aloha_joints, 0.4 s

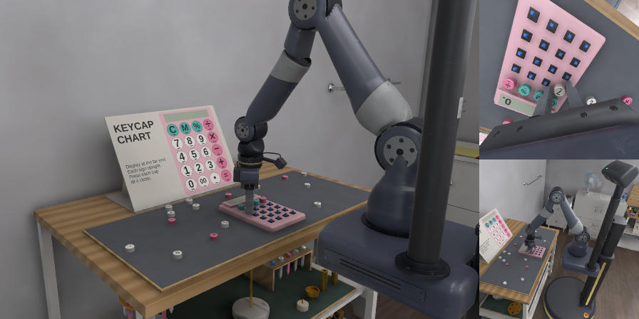R joints -11 44 101 0 35 146, 455 77 42, 1 0 -100, -70 71 -1, 28. Torso joints 520. Base. Camera -334 840 474, 71 -65 -26, -67 -74 1
[-0.192, 0.767, 1.760, -0.003, 0.608, 2.557, 0.25, 0.520, 0.000, 0.000, 0.000]

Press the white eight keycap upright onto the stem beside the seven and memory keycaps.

[-0.191, 0.757, 1.759, -0.003, 0.620, 2.556, 0.32, 0.520, 0.000, 0.000, 0.000]
